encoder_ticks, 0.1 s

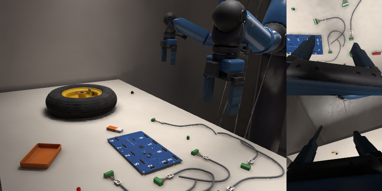R joints 29 -13 128 0 -115 -29, 310 -344 980, 0 0 -100, 0 100 0, 94. L joints 23 28 81 0 -108 -23, 554 419 1001, 0 0 -100, 0 100 0, 94. Torso joints 800. Base. Camera 1000 956 1222, -37 -88 -29, -92 38 2
2381,1905,3502,2048,739,1715,94,2314,2363,2967,2048,814,1782,94,800,0,0,2048

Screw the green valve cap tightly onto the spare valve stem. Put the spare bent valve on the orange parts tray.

2382,1900,3509,2048,739,1714,94,2317,2359,2975,2049,812,1779,94,800,8,-3,2048
